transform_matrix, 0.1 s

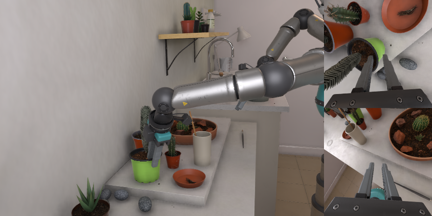R 351 127 153, 9 69 -72, 77 -50 -38, 20. L 324 620 86, 43 -11 -89, -86 23 -45, 24. Camera -331 1132 452, 74 -63 -24, -66 -75 -4
right matrix: 0.626 0.774 0.090 0.351 0.524 -0.503 0.687 0.127 0.577 -0.383 -0.721 0.153; gripper: 0.020
left matrix: -0.257 -0.863 0.434 0.324 -0.966 0.231 -0.113 0.620 -0.002 -0.449 -0.894 0.086; gripper: 0.024

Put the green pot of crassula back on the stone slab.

right matrix: 0.626 0.774 0.090 0.351 0.524 -0.503 0.687 0.127 0.578 -0.383 -0.721 0.154
left matrix: -0.255 -0.864 0.434 0.309 -0.967 0.228 -0.115 0.623 0.001 -0.449 -0.893 0.113; gripper: 0.027
